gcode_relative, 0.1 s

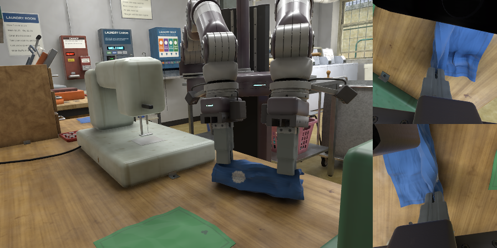R 632 6 842, 17 5 -98, 93 -35 14, 2. L 674 123 842, 22 -3 -97, -91 34 -22, 2. Camera 1152 81 1029, -94 -28 -21, -27 96 -6

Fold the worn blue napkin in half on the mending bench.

T1 G91 G1 X-9.5 Y4.3 Z-3.1 A0.5 B1.4 C0.5 S3.2
T2 G91 G1 X-8.9 Y3.0 Z-3.6 A0.4 B1.8 C0.5 S4.3
